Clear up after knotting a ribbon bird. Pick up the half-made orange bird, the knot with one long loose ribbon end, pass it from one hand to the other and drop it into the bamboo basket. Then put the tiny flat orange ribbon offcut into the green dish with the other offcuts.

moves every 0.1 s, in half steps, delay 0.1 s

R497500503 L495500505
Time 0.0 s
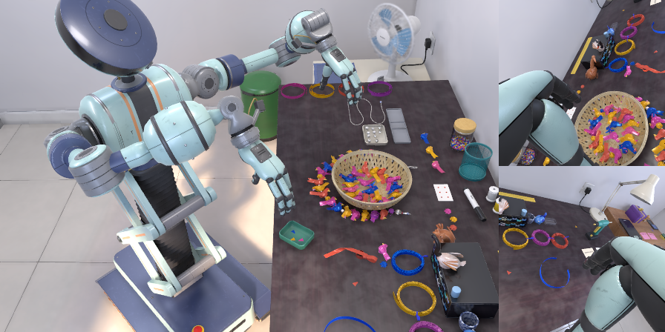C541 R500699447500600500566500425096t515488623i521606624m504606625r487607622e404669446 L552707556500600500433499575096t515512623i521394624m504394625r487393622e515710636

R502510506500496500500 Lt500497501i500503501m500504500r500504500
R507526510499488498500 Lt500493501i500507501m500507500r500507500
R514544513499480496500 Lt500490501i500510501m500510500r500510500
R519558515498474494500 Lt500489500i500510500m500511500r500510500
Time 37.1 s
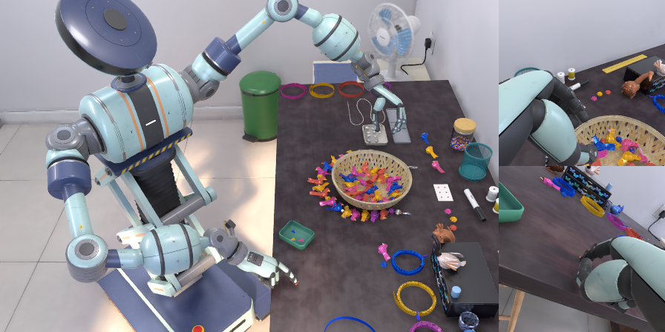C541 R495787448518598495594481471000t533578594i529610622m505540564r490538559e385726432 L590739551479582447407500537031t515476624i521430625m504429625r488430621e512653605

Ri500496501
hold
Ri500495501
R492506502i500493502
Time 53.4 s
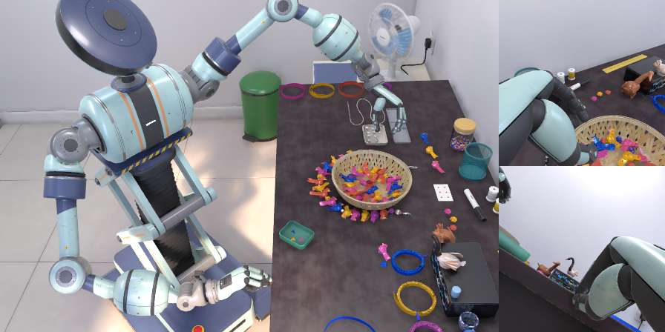C541 R492786448586550509550413505000t516545622i516557625m507545566r490542558e359762447 L591739551479582447407500537031t515476624i521430625m504429625r488430621e512653605

R499492502t500501500
R499490502i501495498
R497488503t499496502i499501501m500499509r500498508
R497486503t499499502i500498501
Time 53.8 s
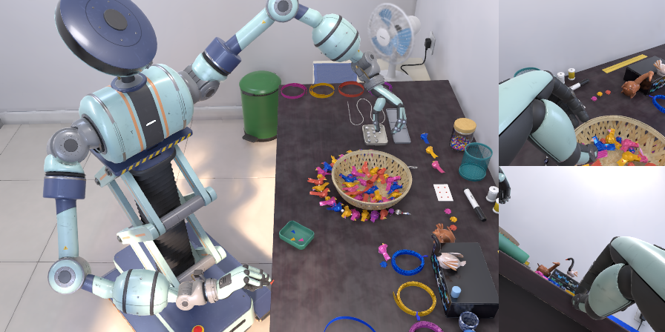C541 R492785448586550509550414505000t516544623i516556625m507544566r490542559e359762447 L591739551479582447407500537031t515476624i521430625m504429625r488430621e512653605

R497490503i500497501r500499506
Ri501494500
Rt501504498i501495498m499500500
Rt501506498i501494498m500500499r500500499 L496498501
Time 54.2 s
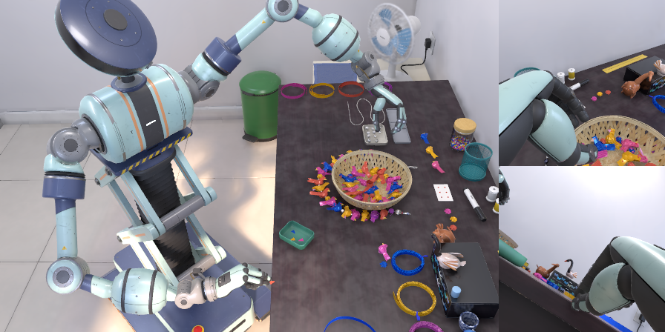C541 R491784448586550509550414505000t515542625i516554626m507543575r490540566e358762447 L591739551479582447407500537031t515476624i521430625m504429625r488430621e512653605

R497498503t501501499i500503500m500500499
R494498502t500495499i498510501r499500500 L497498503
R494498502t500492499i498511500r500500501
R497500503i498510500m500500501
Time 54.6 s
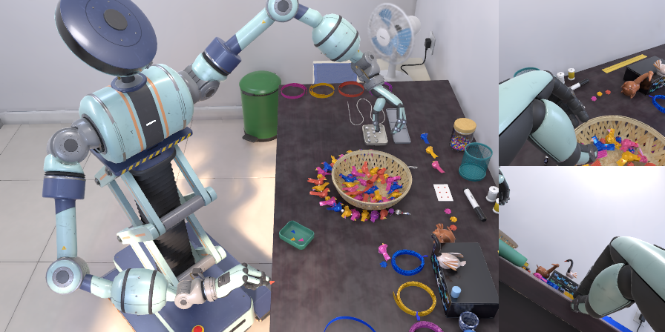C541 R491784448586550509550414505000t515539624i516555626m506543574r490540565e358762447 L590739551479582447407500537031t515476624i521430625m504429625r488430621e512653605

R497502505500504500500t500494500i499507499
R500504506500508500500i500502499
R500504508500512500500
R502506506500514500500
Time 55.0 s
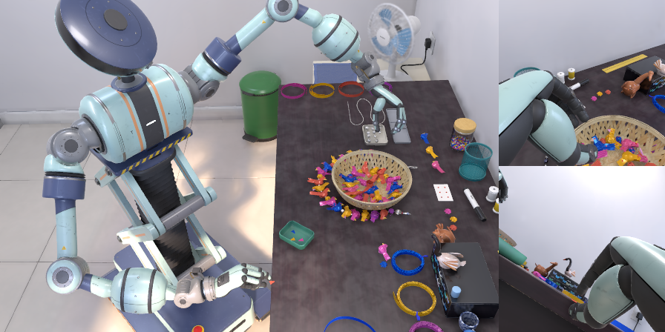C541 R491784448586550505550414503006t515532624i515562625m506544575r490540566e357766451 L590739551479582447407500537031t515476624i521430625m504429625r488430621e512653605

R505504505499512498500
R507500504499510498500
R505500505500506500500
R503502503500504500500
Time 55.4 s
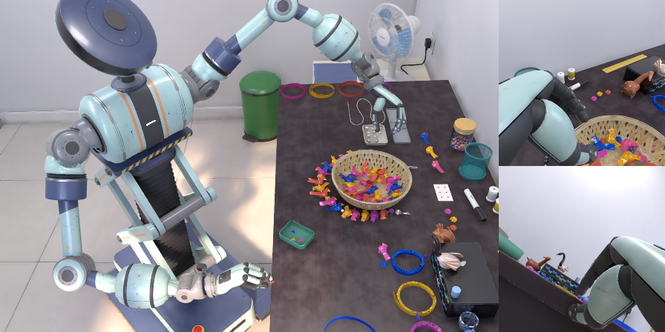C541 R492785448587550498550413499006t515532624i516561625m506544575r490540566e358771457 L590739551479582447407500537031t515476624i521430625m504429625r488430621e512653605

R501502502
R499504502
R499504502
R499504502
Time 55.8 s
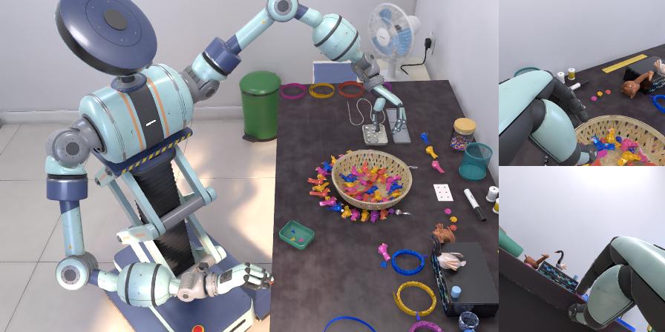C541 R493786448587550497550413499006t515532624i516561625m506544575r490540566e358772458 L590739551479582447407500537031t515476624i521430625m504429625r488430621e512653605

R499504502
hold
hold
hold
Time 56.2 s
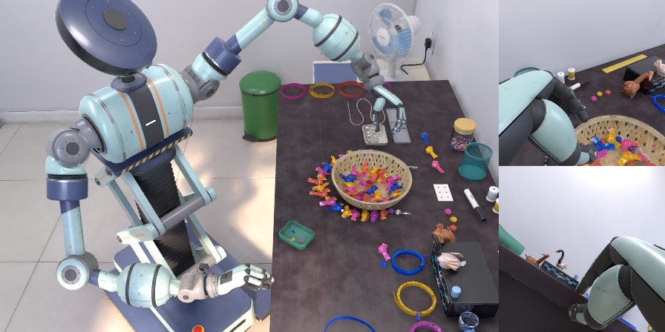C541 R493787448587550497550413499007t515532624i515563626m506544575r490540566e358772458 L590739551479582447407500537031t515476624i521430625m504429625r488430621e512653605

Ri500498500
R497502503
Ri500497500
R497500503
hold
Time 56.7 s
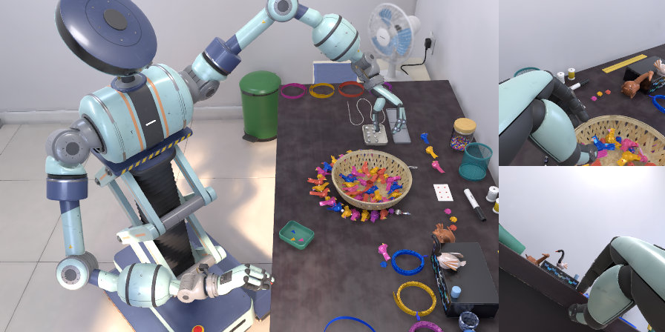C541 R492787448587550497550413499007t515531624i515564626m506544575r490540566e358772458 L590739551479582447407500537031t515476624i521430625m504429625r488430621e512653605

Ri500495498
Ri501495498
Ri501494498
hold
hold
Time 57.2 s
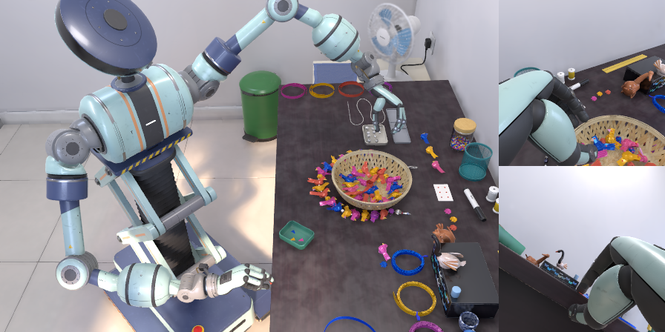C541 R492787448587550497550413499006t515532624i515563625m506544575r490540566e358772458 L590739551479582447407500537031t515476624i521430625m504429625r488430621e512653605

Rt500501500i500498499
Rt500504500i500499500
Ri500500501
Rt500504500i500501500
Rt500504500i500499499
hold
Rt500504500i500498500
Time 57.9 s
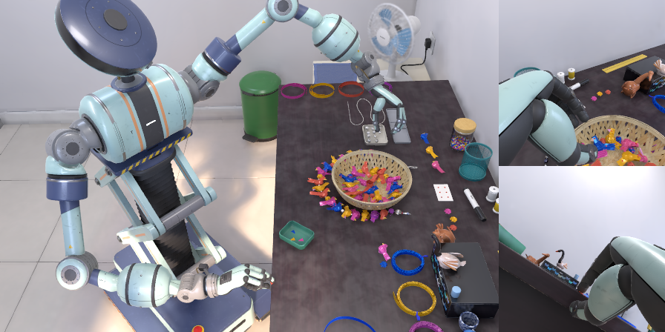C541 R492788448587550497550413499002t515537624i515565626m506544575r490540566e358772458 L590739551479582447407500537031t515476624i521430625m504429625r488430621e512653605

Rt500503500i500499500
Rt500503500
Rt500503500
Rt500501499i501496499m500500499
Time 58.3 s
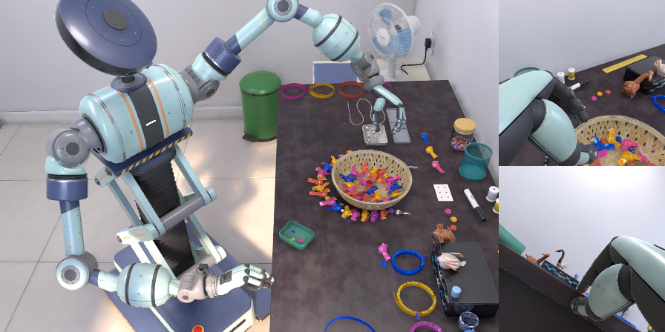C541 R492787448587550497550413499000t515540624i515565626m506544575r490540566e358772458 L590739551479582447407500537031t515476624i521430625m504429625r488430621e512653605

Rt500504498i501491498m500500497r500500498
Rt500504498i501491498r500500497
Rm500500497r500500497
Rm500500497r500500497
Rm500500497r500500497
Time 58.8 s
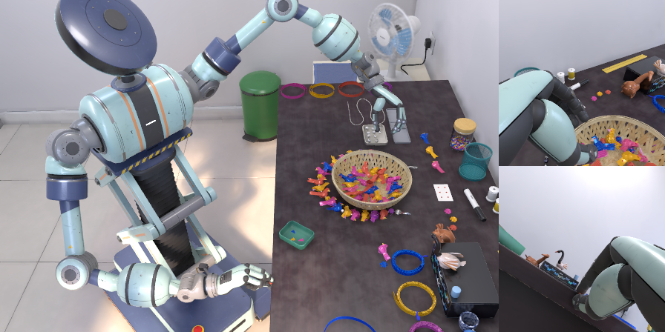C541 R492787448587549497549413499000t515545622i515562625m507544572r490540564e358772458 L590739551479582447407500537031t515476624i521430625m504429625r488430621e512653605

Rm500500497r500500497
Rm500500497
Rm500500497r500501498
hold
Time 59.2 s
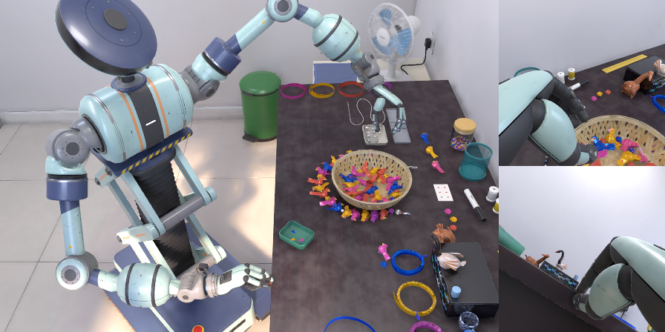C541 R492787448587549497549413499000t515545622i515562625m507544568r490540560e358772458 L590739551479582447407500537031t515476624i521430625m504429625r488430621e512653605

Rr500501499
Rr500501499
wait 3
R497500503
R497498503
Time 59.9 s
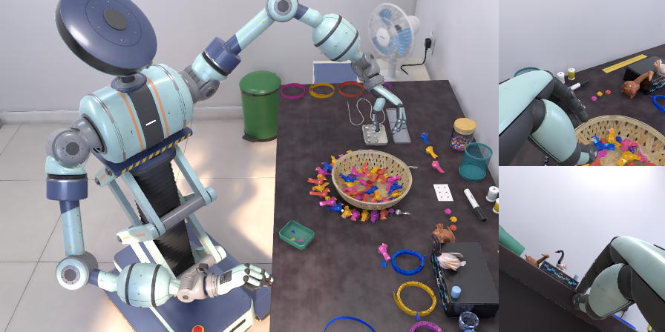C541 R492787448587550497550413499000t515545622i515561625m507544566r490542558e358772458 L590739551479582447407500537031t515476624i521430625m504429625r488430621e512653605

hold
hold
Rt501502499i501495498m500500499
hold
hold
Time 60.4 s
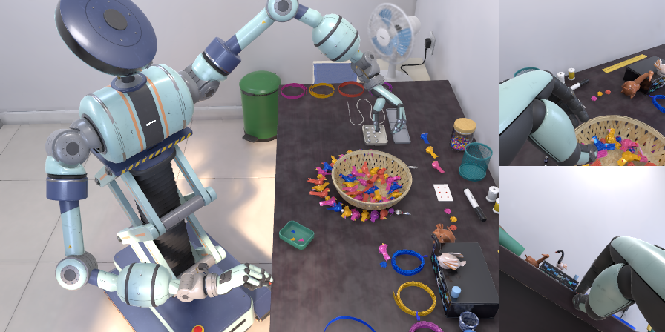C541 R492787448587550497550413499000t516545622i516561625m507544566r490542558e358772458 L590739551479582447407500537031t515476624i521430625m504429625r488430621e512653605

Rt500503499i501494498
Rt500504499i501493498m500501499r500501499
R499498502i501492498
Rm500501498r500501498
hold
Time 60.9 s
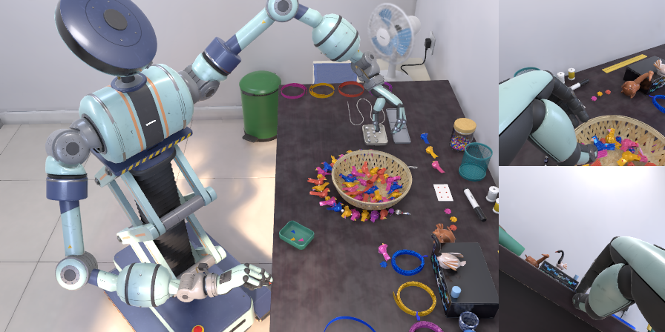C541 R492787448587550497550413499000t516546622i516560624m507545565r490543557e358772458 L590739551479582447407500537031t515476624i521430625m504429625r488430621e512653605

R499498502t500504498
R497496503
R497494503
hold
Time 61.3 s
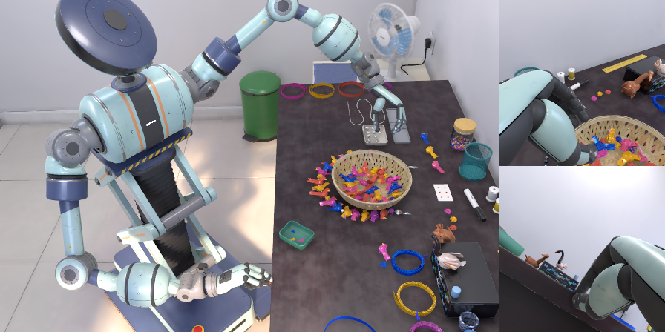C541 R492786448587550497550413499000t516546622i516560624m507545563r490543556e357772458 L590739551479582447407500537031t515476624i521430625m504429625r488430621e512653605

R499494502
R498494501
R498494501t501504499
R497492503i501495499
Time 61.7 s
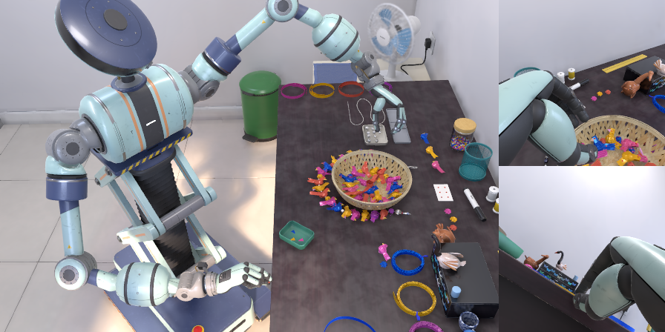C541 R492786448587550497550413499000t515546622i516558624m507545563r490543556e357772458 L590739551479582447407500537031t515476624i521430625m504429625r488430621e512653605

R497490503
R497490503t501505498
R497484503i501494498
R497470505
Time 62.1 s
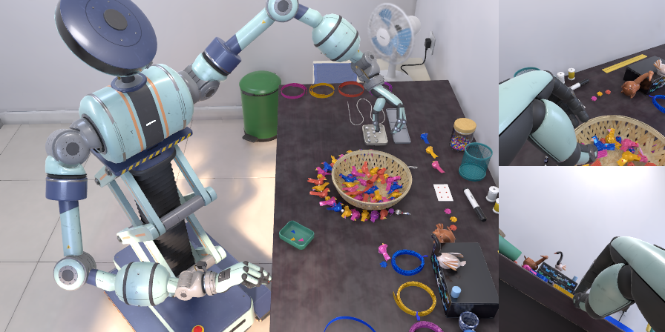C541 R492784448587550497550413499000t516547622i516558625m507545563r490543556e356772458 L590739551479582447407500537031t515476624i521430625m504429625r488430621e512653605

R500456506501500502500
R509440518501500510500
R519432532501500518500
R528446548501500525500
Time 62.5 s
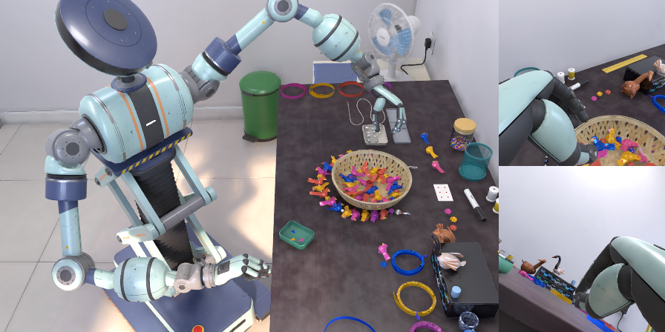C541 R493774450584554497554416498000t516547622i516558624m507545563r490543556e358771457 L590739551479582447407500537031t515476624i521430625m504429625r488430621e512653605

R533468557500500531500
R536484561501500533500
R537490558502500535500e577478487
R538494560502500535500e583462477
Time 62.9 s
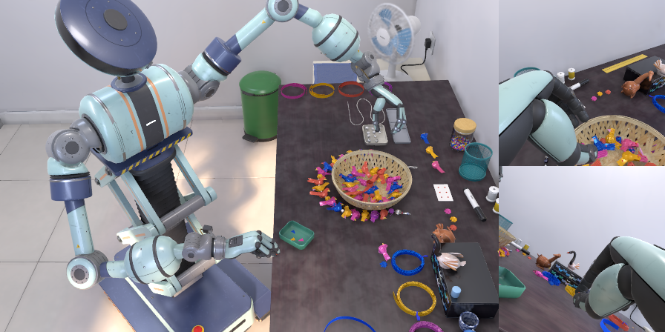C541 R500768462569572498572431497000t516547622i516558624m507545563r490543556e372771458 L590739551479582447407500537031t515476624i521430625m504429625r488430621e512653605

R537494558500500535500e585450470
R537496558500500535500e589438469
R537496556502500535500e591428470
R536496554501500533500e588426479
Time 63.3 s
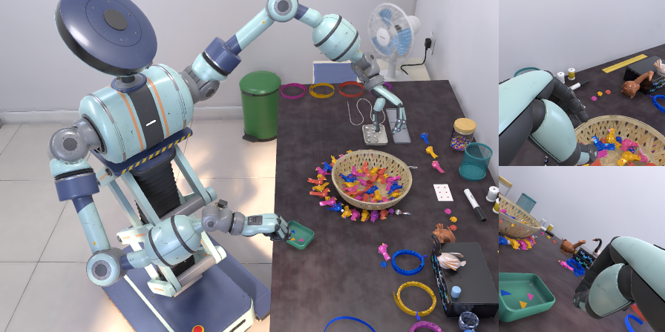C541 R508768474548588498588452497000t516547622i516558624m507545563r490543556e390759452 L590739551479582447407500537031t515476624i521430625m504429625r488430621e512653605

R531502550502500529500e581432492
R527508542501500525500e568440497
R519518532501500518500e552452502
R512524520501500512500e530472502
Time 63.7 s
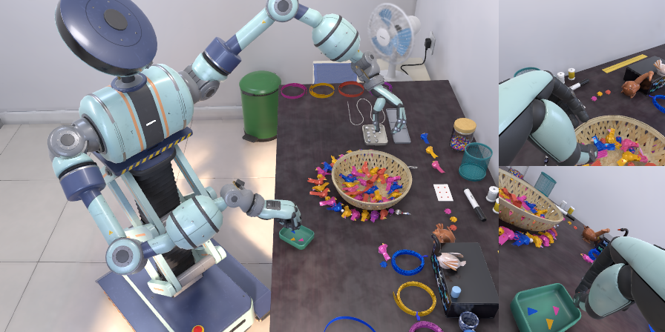C541 R514770484529596499596471497000t516547622i516558624m507545563r490543556e404747451 L590739551479582447407500537031t515476624i521430625m504429625r488430621e512653605

R503524510e513488501
R499516504
hold
hold
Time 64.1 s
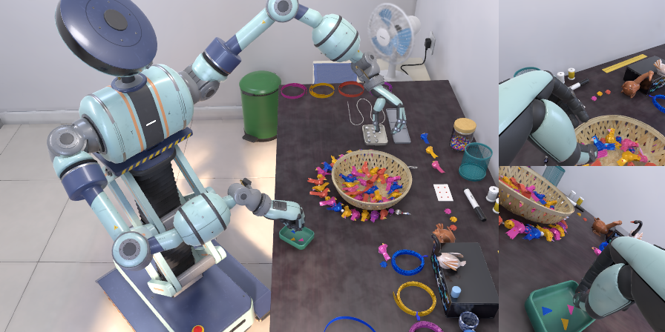C541 R515774485526597499597474496000t516547622i516558624m507545563r490543556e405745451 L590739551479582447407500537031t515476624i521430625m504429625r488430621e512653605

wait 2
R496498501
hold
R498498501
R498498501t502505498i500495498
hold
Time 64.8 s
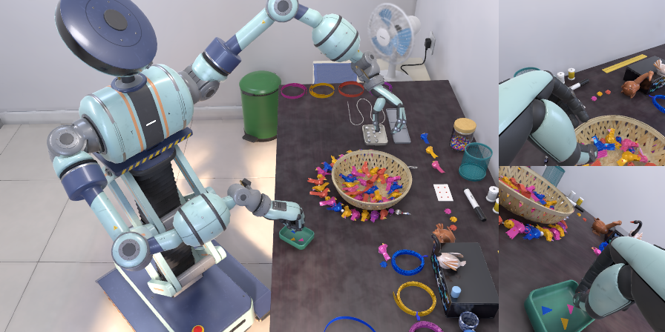C541 R515774485526597499597474496000t516547622i516558624m507545563r490543556e405745451 L590739551479582447407500537031t515476624i521430625m504429625r488430621e512653605

hold
R502514501e506492500
R507530502e510486499
R506532500e509494502
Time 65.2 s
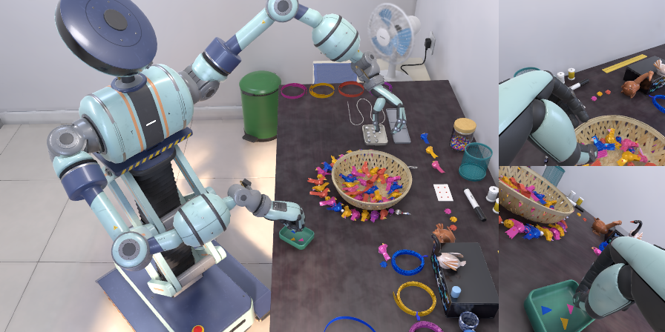C541 R516777485526597499597474496000t516547622i516558624m507545563r490543556e405744450 L590739551479582447407500537031t515476624i521430625m504429625r488430621e512653605

R502526501
hold
R497502503
hold
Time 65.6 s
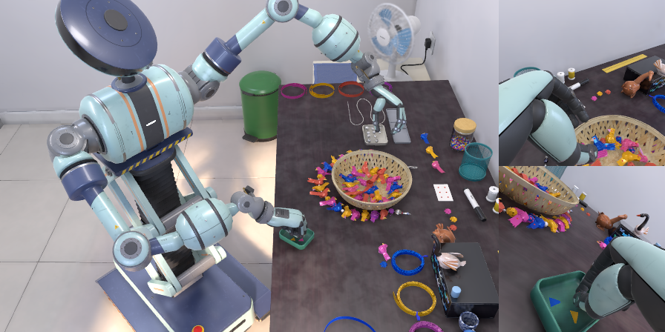C541 R517781485526597499597474496000t516547622i516558624m507545563r490543556e405745451 L590739551479582447407500537031t515476624i521430625m504429625r488430621e512653605

hold
R499498502t501504499i500496499
Rt500501500i500499500
Rt500499500i500501500
hold
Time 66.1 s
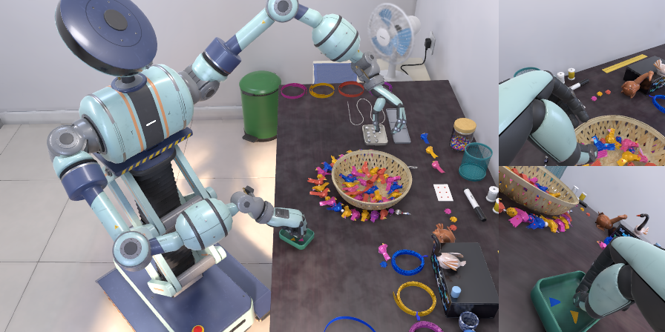C541 R517781485526597499597474496000t516546622i516559625m507545563r490543556e405745451 L590739551479582447407500537031t515476624i521430625m504429625r488430621e512653605

Rt500499500i500501500
Rt500499500i500501500
Rt501497500i500503500
Rt501496500i500503500
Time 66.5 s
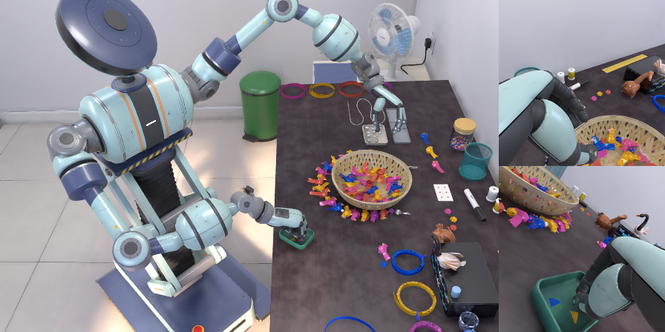C541 R517781485526597499597474496000t516545622i516560625m507545563r490543556e405745451 L590739551479582447407500537031t515476624i521430625m504429625r488430621e512653605

Rt500491501i500504500m500498503r500498504
Rt499489502i499503501m500498505r500499505
Rt499490502m500498508r500499505
Rt499491502i499499501m500500503r500499505
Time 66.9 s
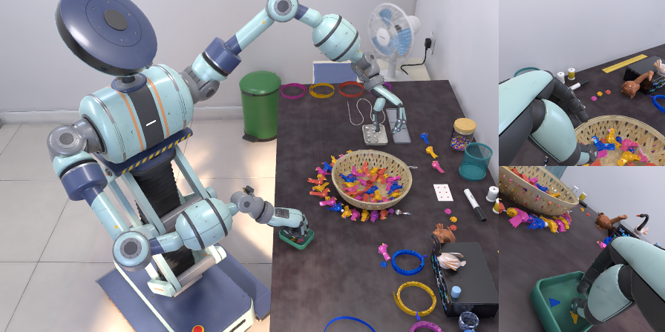C541 R517781485526597499596474496002t516537623i515565625m507543567r490542560e405745451 L590739551479582447407500537031t515476624i521430625m504429625r488430621e512653605

R497500503t499491502i500498500m500500502
R497500503m499500502
R496496501t499492501
R496478501t500492501
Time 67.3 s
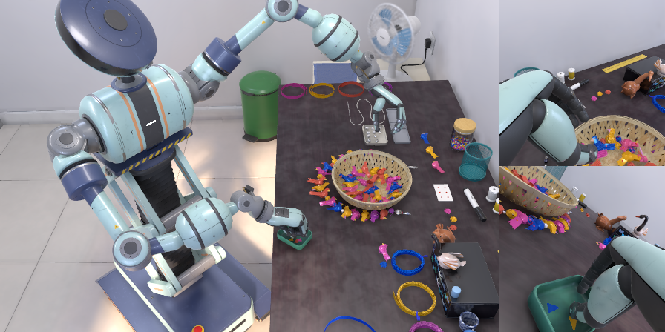C541 R517780485526597499596474496005t515533624i515564626m507543570r490541564e405745451 L590739551479582447407500537031t515476624i521430625m504429625r488430621e512653605

R497456503t500494501m500501501
R491432505t500501500m500501501r500500501
R482418503t500503500m500501502
R469412502r500500501
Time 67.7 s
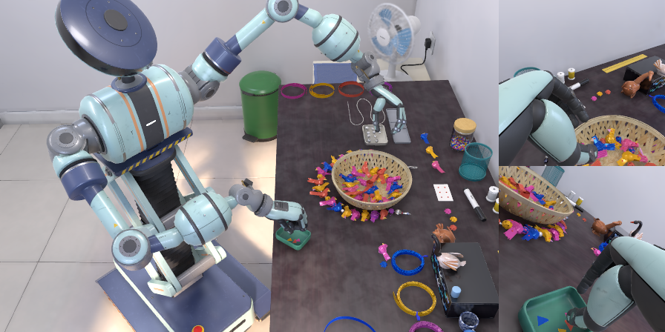C541 R516770485526597499596474496012t515527625i515564625m506543572r490541565e406738447 L590739551479582447407500537031t515476624i521430625m504429625r488430621e512653605

R462420505m500500502r500500501e492468479
R460434505e489478482
R464446504
R472460504i500501500
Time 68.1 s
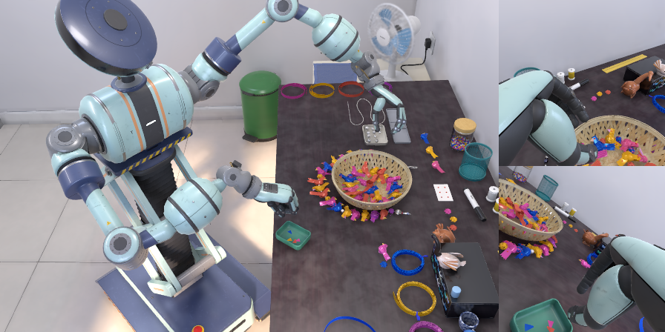C541 R508754485526596499596474496009t515529625i515564625m506543574r490541566e404732443 L590739551479582447407500537031t515476624i521430625m504429625r488430621e512653605

R480472504
R488486503
hold
hold
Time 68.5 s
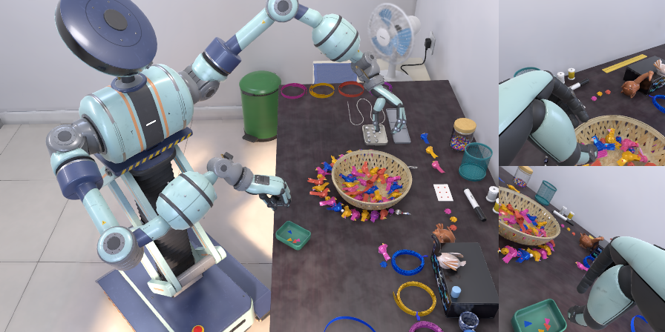C541 R505749486526597499596474496010t515529625i515564625m506543574r490541566e403730441 L590739551479582447407500537031t515476624i521430625m504429625r488430621e512653605

R499498502
hold
hold
hold
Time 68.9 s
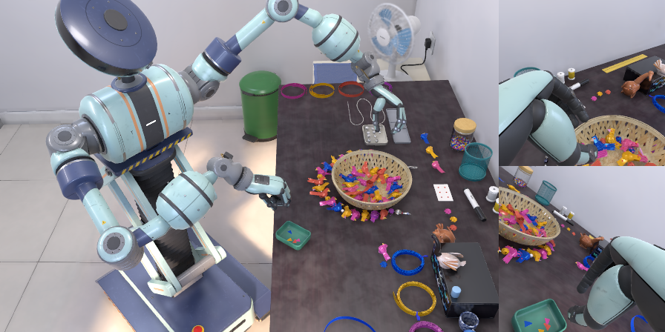C541 R505749486526597499597474496010t515529625i515565625m506543574r490541566e403730441 L590739551479582447407500537031t515476624i521430625m504429625r488430621e512653605

hold
hold
hold
hold
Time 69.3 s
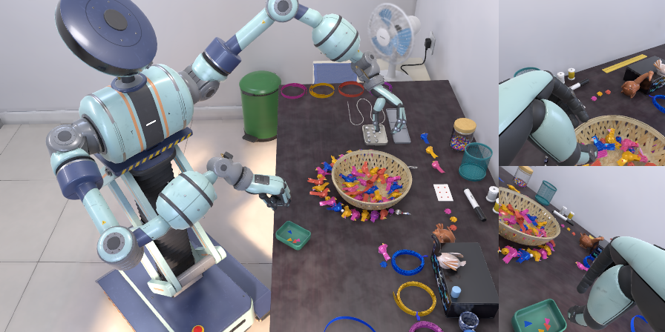C541 R505749486526597499597474496010t515529625i515565625m506543574r490541566e403730441 L590739551479582447407500537031t515476624i521430625m504429625r488430621e512653605

done
